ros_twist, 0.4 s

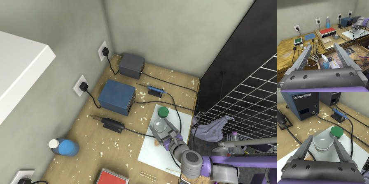R 510 -223 854, 59 -58 -56, -70 -72 0, 71. L 158 363 1051, 91 -30 -28, -32 -95 -4, 80. Camera 535 -9 1564, 16 -44 -89, -94 -34 -1

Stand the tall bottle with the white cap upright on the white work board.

right_twist: {linear: {x: -0.007, y: 0.004, z: 0.033}, angular: {x: 0.00, y: 0.00, z: 0.00}}
right_gripper: {position: 0.071}
left_twist: {linear: {x: 0.000, y: 0.000, z: 0.000}, angular: {x: 0.00, y: 0.00, z: 0.00}}
left_gripper: {position: 0.080}
